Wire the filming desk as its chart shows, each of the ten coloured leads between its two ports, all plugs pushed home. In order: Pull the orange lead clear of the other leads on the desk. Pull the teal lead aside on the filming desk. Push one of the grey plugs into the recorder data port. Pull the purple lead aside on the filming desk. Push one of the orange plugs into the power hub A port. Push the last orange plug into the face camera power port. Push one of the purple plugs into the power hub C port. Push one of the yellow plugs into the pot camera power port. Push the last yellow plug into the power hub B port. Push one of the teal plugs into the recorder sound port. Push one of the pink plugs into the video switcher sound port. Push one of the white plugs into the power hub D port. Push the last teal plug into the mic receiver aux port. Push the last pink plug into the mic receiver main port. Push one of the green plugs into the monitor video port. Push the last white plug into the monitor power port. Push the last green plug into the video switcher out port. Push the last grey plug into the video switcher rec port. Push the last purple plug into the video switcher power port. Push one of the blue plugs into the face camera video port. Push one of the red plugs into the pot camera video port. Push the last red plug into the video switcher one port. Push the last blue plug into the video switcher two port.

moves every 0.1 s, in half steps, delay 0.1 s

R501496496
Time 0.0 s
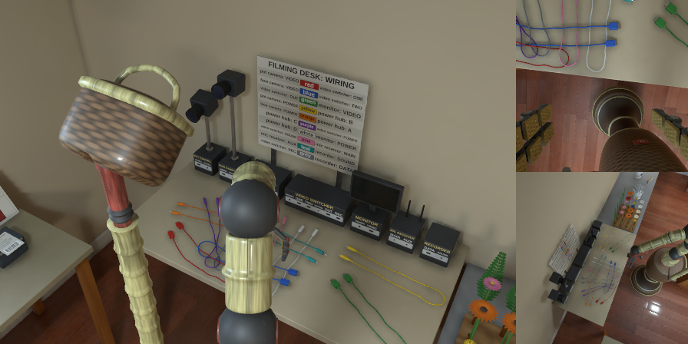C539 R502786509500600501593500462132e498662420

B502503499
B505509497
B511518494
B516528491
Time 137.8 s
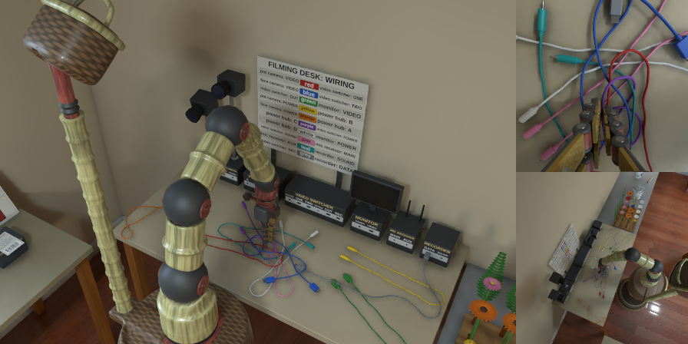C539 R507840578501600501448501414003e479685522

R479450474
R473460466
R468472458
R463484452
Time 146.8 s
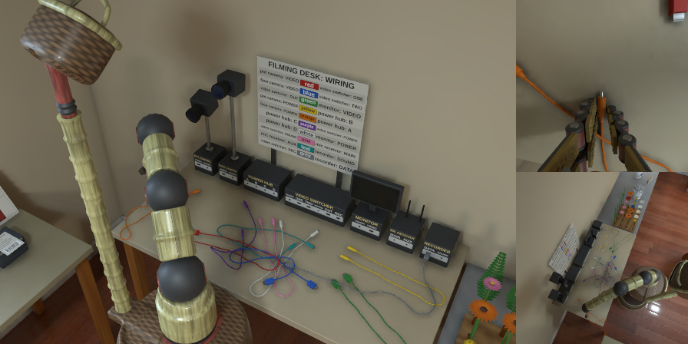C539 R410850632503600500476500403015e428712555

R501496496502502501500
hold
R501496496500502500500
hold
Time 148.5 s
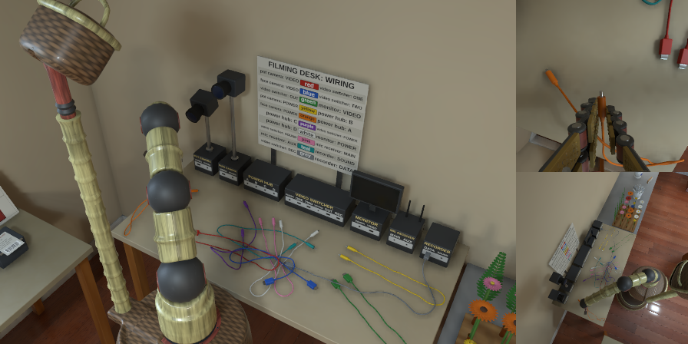C539 R421829633502600501494501400011e434700548

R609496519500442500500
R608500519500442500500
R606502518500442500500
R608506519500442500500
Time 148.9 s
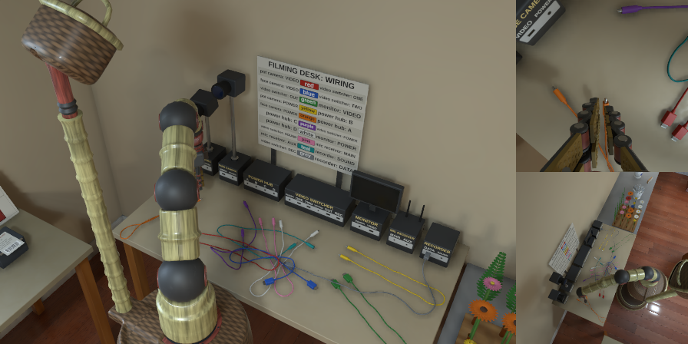C539 R447829639501600501541500409000e449700551

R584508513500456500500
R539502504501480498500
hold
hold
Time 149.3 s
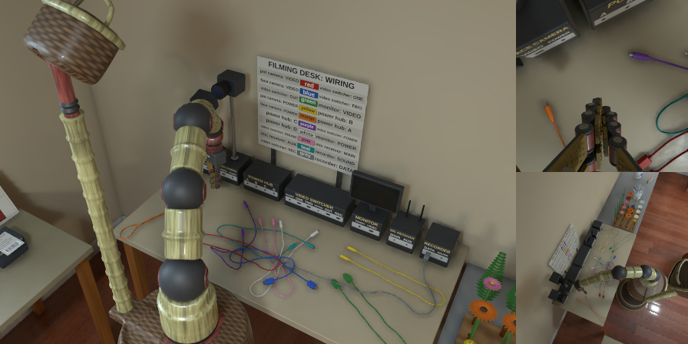C539 R458831641501600501559500419000e455702552

R501496496500500500500
R499496496499502502524
R485494493499508502500
R461490489500516500500
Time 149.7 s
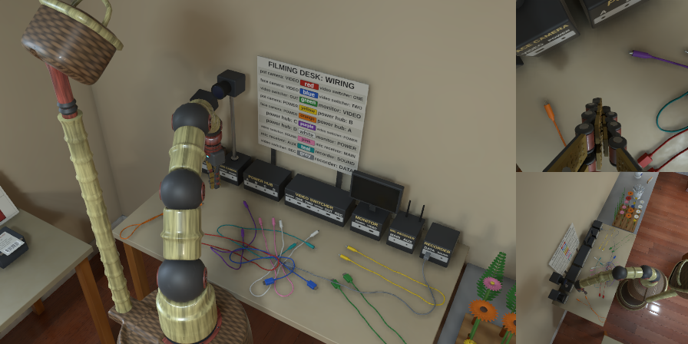C539 R458830640500600500557500418000e455702553

R440488484500522500500
R430486481502526501500
R432486482502528501500
R442492483499524502500
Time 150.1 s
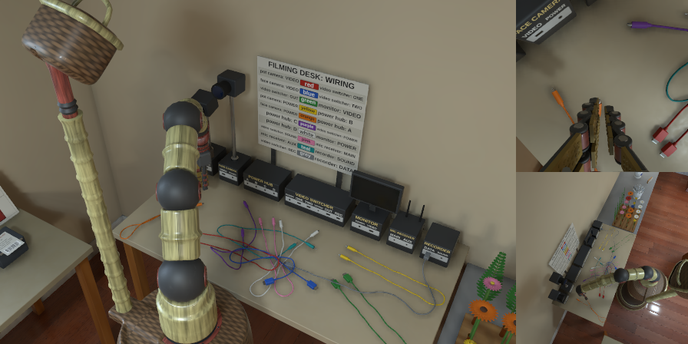C539 R443828637500600501540501408016e447699550

R462502487499516502500
R482506492499508502500
R493502496
hold
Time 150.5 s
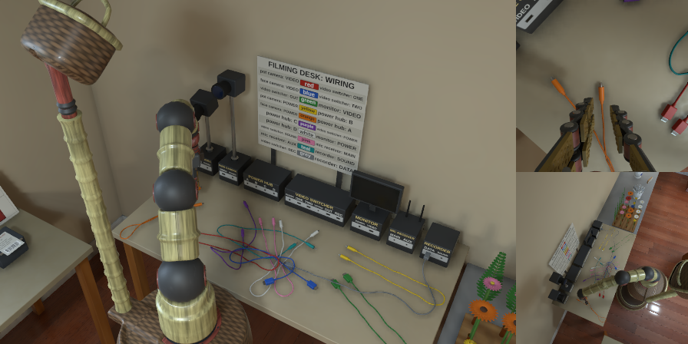C539 R437830636499600500533501406024e445700550

R499494496
hold
R501504496
R501522498
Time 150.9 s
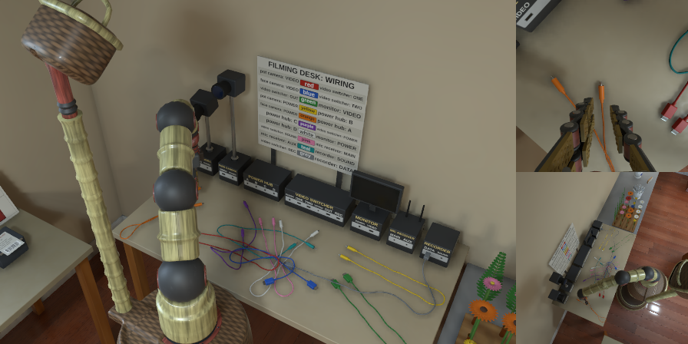C539 R437830636499600501533501406024e445699550

R501542498
R501558498501500498500
R501562496
R499556496
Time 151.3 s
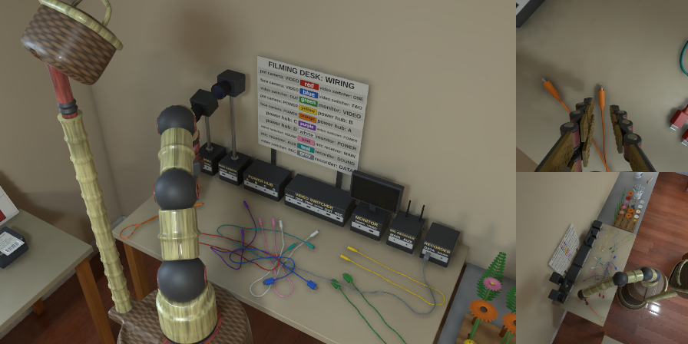C539 R437841636500600500533500406024e444705553

R499544496
R501530496
R501516496
R501506496
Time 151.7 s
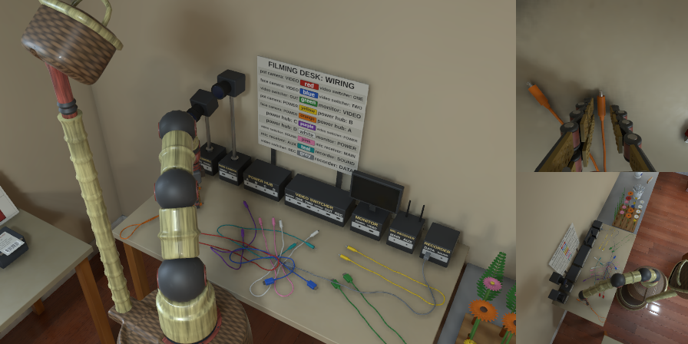C539 R437850636500600500533500406024e444711557

hold
hold
R501494498502500501476
hold
R501496496500500500500
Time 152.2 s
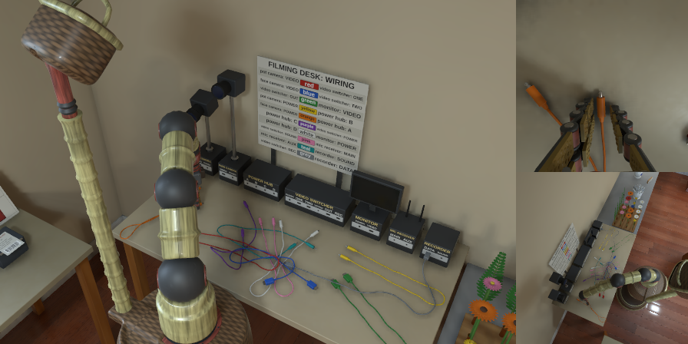C539 R437851636500600501533501406024e444711557

hold
R501496498
hold
hold
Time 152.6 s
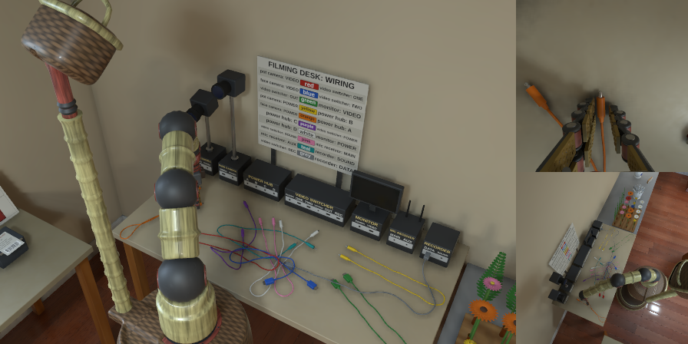C539 R437851636500600501533501406013e444711557

hold
hold
hold
hold
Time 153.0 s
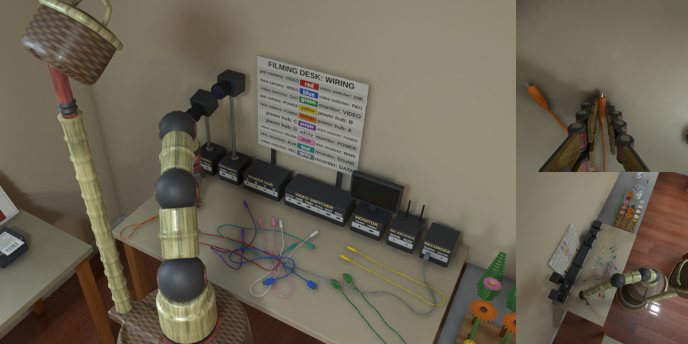C539 R437851636500600501533501406011e444711557

hold
R501474498
R503448497500498500500
R515422501500494500500
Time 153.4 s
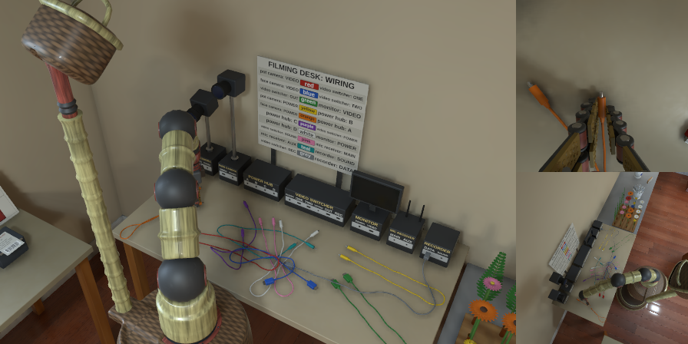C539 R437846636500600501534501406011e444708555

R533416502500486500500
R564438511500470500500
R593470518498456499500
R610492524498450499500
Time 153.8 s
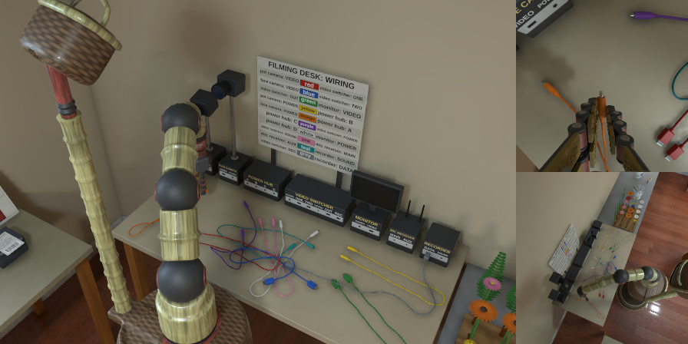C539 R450833638500600501553501415011e451703552

R614502525501450498500
R611508522501452498500
R601510525503454499500
R579518528503466499500
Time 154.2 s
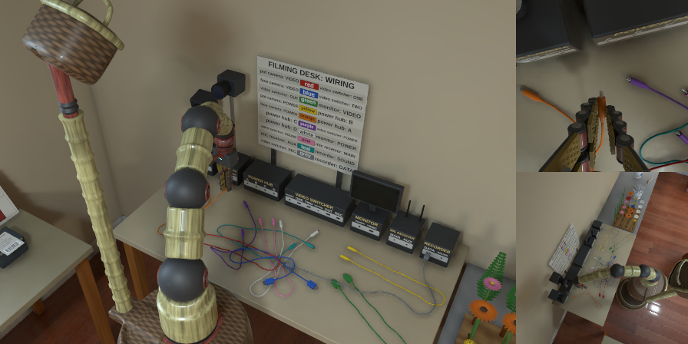C539 R474835644500600501580501440011e463708556

R557526531501480498500
R537528529501490498500
R522522522503496499500
R510510509
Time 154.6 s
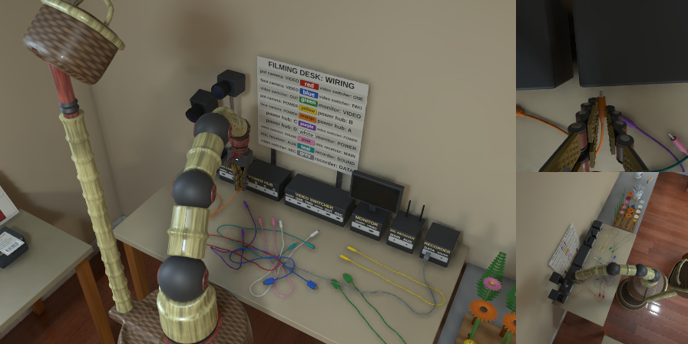C539 R483841650500600500585500448011e468716561

hold
hold
hold
hold
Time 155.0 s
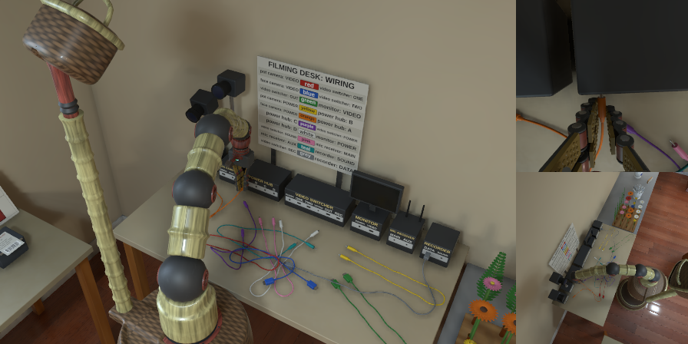C539 R484842651500600502585500448011e468717561

hold
hold
R499496497
hold
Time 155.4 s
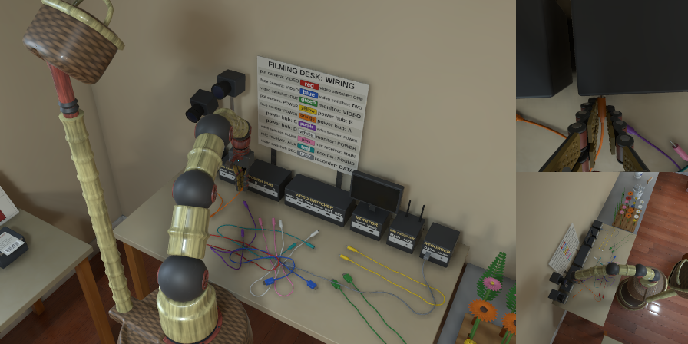C539 R484842651500600501585500448011e468717561

hold
hold
R504496501
R505494504500498500500
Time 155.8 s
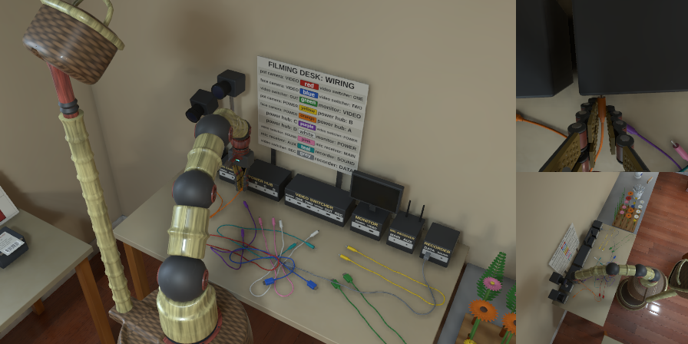C539 R484842652500600501585500448011e468718562

R504494506
R504496506
R506496506
R509496511
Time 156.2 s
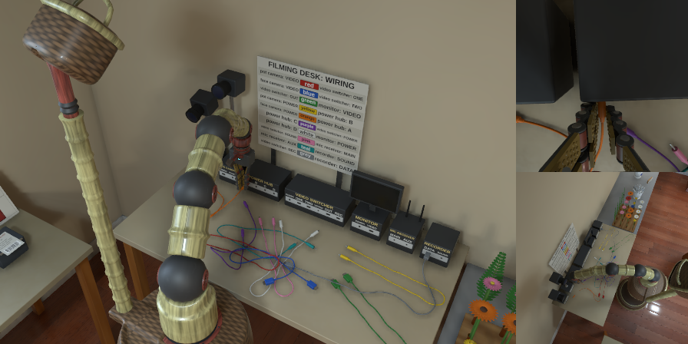C539 R485842653500600501586500449011e469719563

R512496515
R511496516
R511496516
R507496511
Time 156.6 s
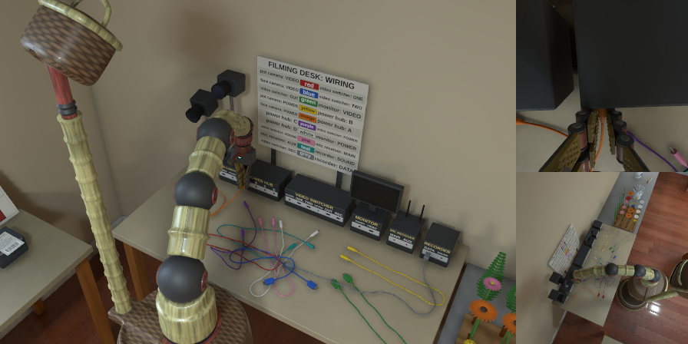C539 R486842655500600500586500449011e470722564

R502496501
R498496493
hold
hold
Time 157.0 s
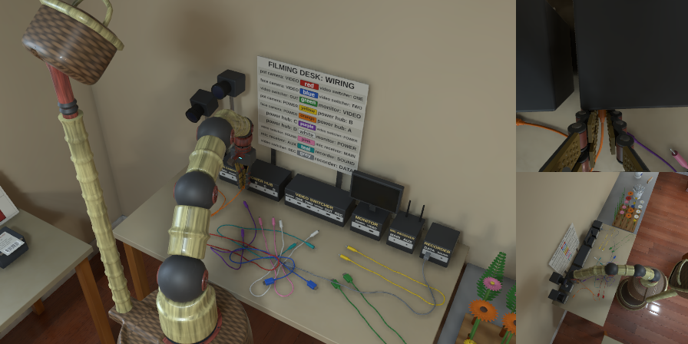C539 R486842655500600501586500449011e469721564

hold
R501494496500500500513
hold
R501494498
hold
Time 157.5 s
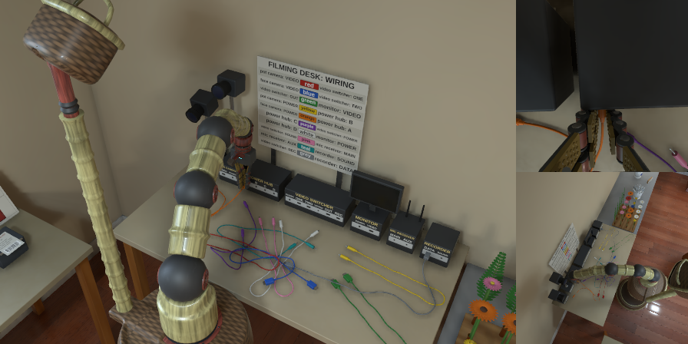C539 R486842655500600501586500449012e469720563

hold
hold
R499494496
R496480488
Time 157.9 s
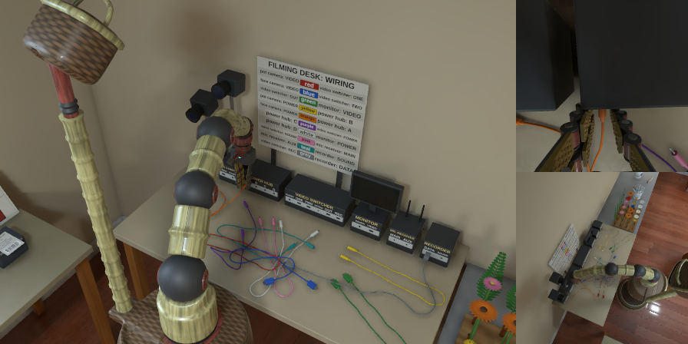C539 R486842655500600501586500449024e469720563

R489462477
R473450455500502500500
R456452435500506500500
R439458423500510500500
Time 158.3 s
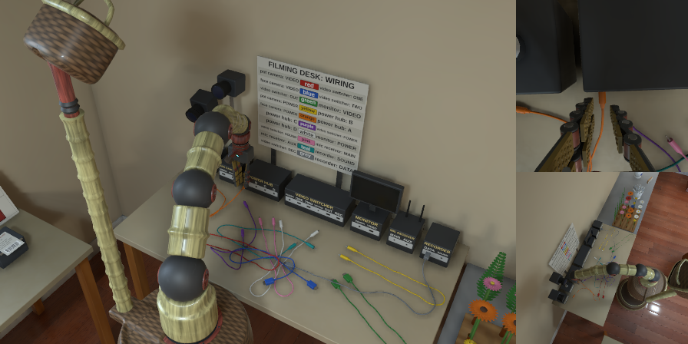C539 R481835648500600502585500448024e466708556

R430468418498512499500
R424474416497514501500
R426476417497514501500
R431480421497512501500
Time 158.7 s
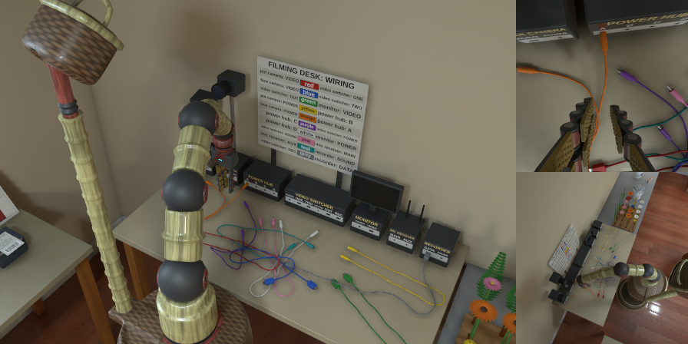C539 R467829633501600502581501441024e459697547

R440490432497512501500
R461504453497508501500
R479518474497504501500
R492514491
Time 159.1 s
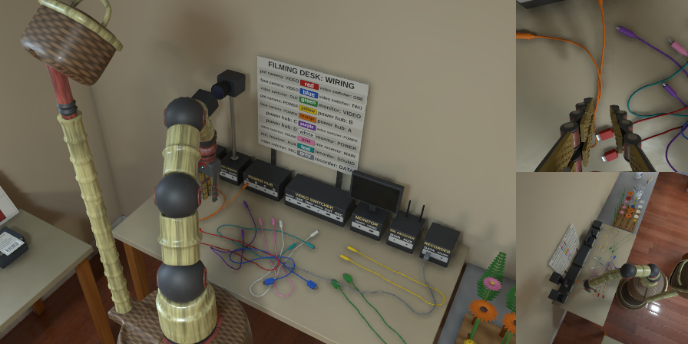C539 R454828619501600501575500434024e452690539

R499504496
hold
hold
hold
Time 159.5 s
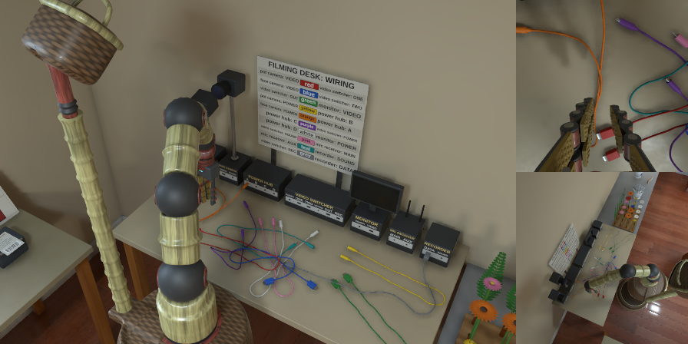C539 R453830619500600501575500434024e452690539

hold
R500496513500488500500
R499494529500474500500
R495492547500460500500
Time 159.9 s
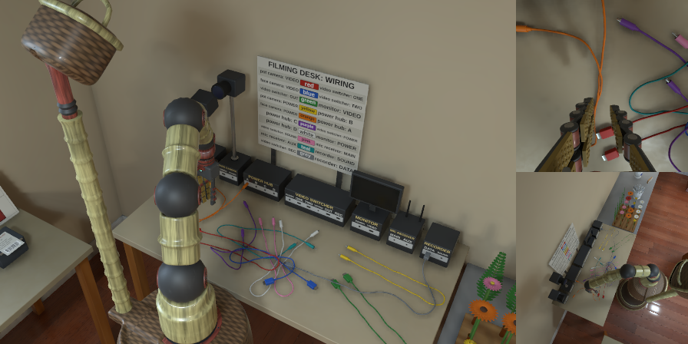C539 R453830620500600500579500439024e452692541

R493490559502448501500
R493488565502442501500
R495488568500440500500
R494488570500440500500
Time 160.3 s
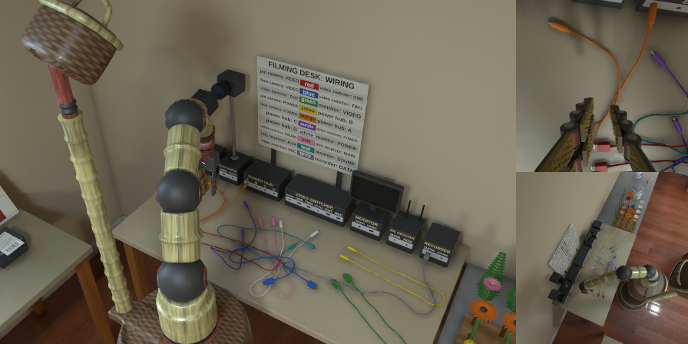C539 R452828634500600500597500474024e452699549

R494488570502438501500
R492488569502438501500
R493488567502438501500
R492490569502438501500
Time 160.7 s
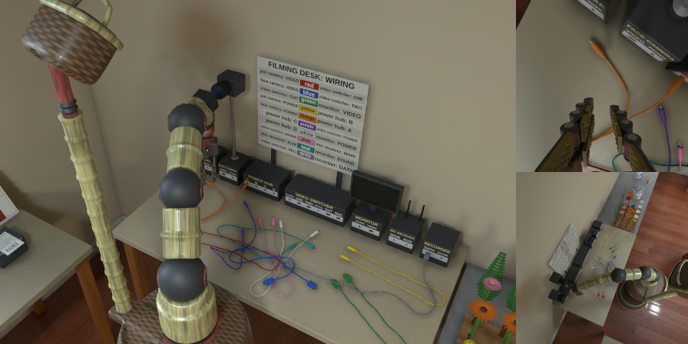C539 R450826650500600500598500521024e451708558

R495490568502440501500
R494496563502444501500
R494504555504450501500
R496516532504468501500
